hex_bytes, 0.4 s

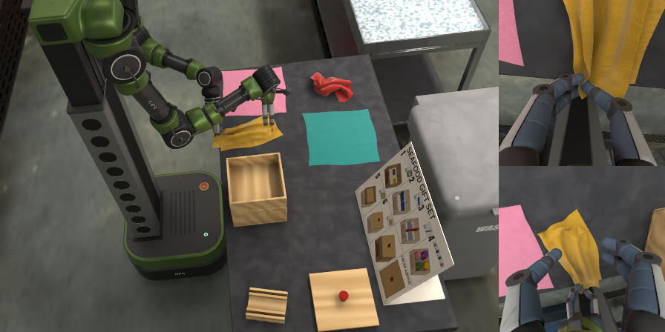R -27 1456 1259, 0 99 -14, 1 -14 -99, 60, tips 0 -39 146, 12 37 146, -12 38 147. L -228 1545 1270, 0 100 1, 9 1 -100, 0, tips 0 7 146, 12 -5 147, -12 -6 148. Base. Camera 1566, -5 81 58, 100 7 0

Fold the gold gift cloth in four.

78C4CB99279281676885F8008008008008008008008008008007FB800800800800FFF800800800800800800800800800800800800
